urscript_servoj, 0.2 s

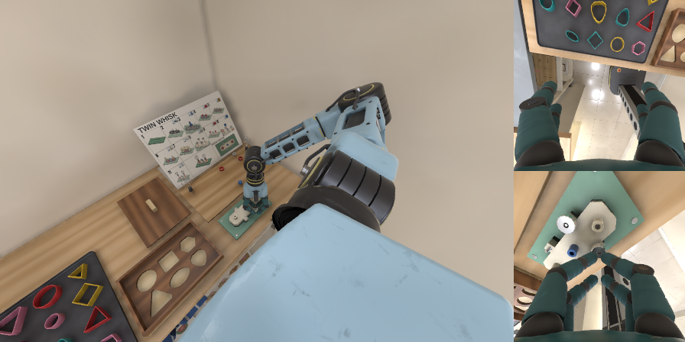R joints 12 90 -51 122 -99 58 -5, 277 -330 76, -13 18 -97, -81 -59 0, 4, tips 19 -10 131, 19 10 131, -19 10 131, -19 -10 131. L joints -45 80 54 132 90 -101 125, 328 363 289, 0 0 -100, 0 -100 0, 112, tips 19 66 131, 19 -66 131, -19 -66 131, -19 66 131. Torso joints 873. Base. Head -56 51. Camera 95 -64 688, 35 -53 -77, -83 -56 0
servoj([0.2152, 1.5624, -0.8954, 2.1356, -1.7239, 1.0159, -0.0847]) # right
rq_move(246) # right
set_thumb([0.019, -0.010, 0.131]) # right
set_index([0.019, 0.010, 0.131]) # right
set_middle([-0.019, 0.010, 0.131]) # right
set_ring([-0.019, -0.010, 0.131]) # right
servoj([-0.7855, 1.3974, 0.9393, 2.3078, 1.5789, -1.7605, 2.1756]) # left
rq_move(0) # left
set_thumb([0.019, 0.066, 0.131]) # left
set_index([0.019, -0.066, 0.131]) # left
set_middle([-0.019, -0.066, 0.131]) # left
set_ring([-0.019, 0.066, 0.131]) # left
set_torso([0.873])
set_base([0.000, 0.000, 0.0000])
set_head([-0.9816, 0.8816])

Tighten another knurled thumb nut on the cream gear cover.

servoj([0.2444, 1.4800, -0.8787, 2.1214, -1.8122, 1.2207, -0.6345]) # right
set_base([0.000, 0.000, 0.0001])
